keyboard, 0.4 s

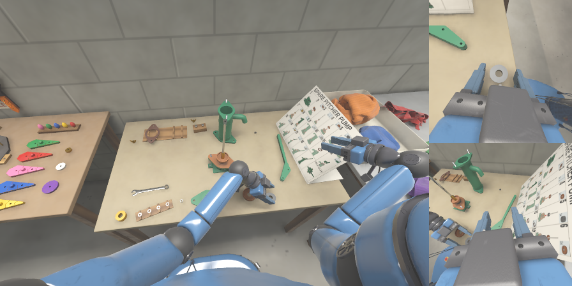R 441 516 419, -45 50 74, 85 0 52, 48. L 248 735 310, 70 71 -12, -17 0 -99, 64. Base. Camera 786, 0 78 63, 100 0 0

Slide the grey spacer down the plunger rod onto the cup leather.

L> d10 f23 s1
